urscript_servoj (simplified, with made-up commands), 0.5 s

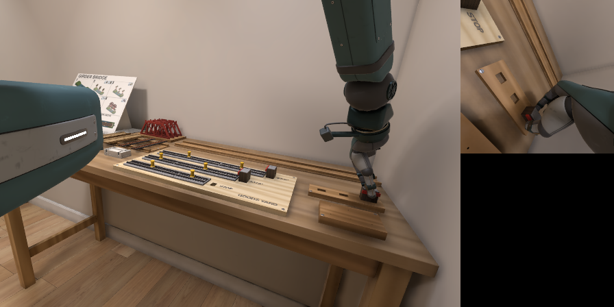R joints -32 56 80 10 -42, 635 350 39, 27 -30 -91, 42 89 -17, 11, tips 15 29 125, 15 67 126, 6 44 74. Torso joints 643. Base. Camera 280 -81 226, 6 96 -27, 100 -4 8
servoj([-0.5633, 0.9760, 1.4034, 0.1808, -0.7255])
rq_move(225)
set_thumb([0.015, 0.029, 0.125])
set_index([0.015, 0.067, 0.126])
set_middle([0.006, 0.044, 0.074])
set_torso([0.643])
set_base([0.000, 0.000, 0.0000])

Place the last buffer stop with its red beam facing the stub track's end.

rq_move(255)
set_thumb([0.016, 0.038, 0.122])
set_index([0.016, 0.058, 0.124])
set_middle([0.006, 0.044, 0.070])
set_base([0.000, 0.000, -0.0003])
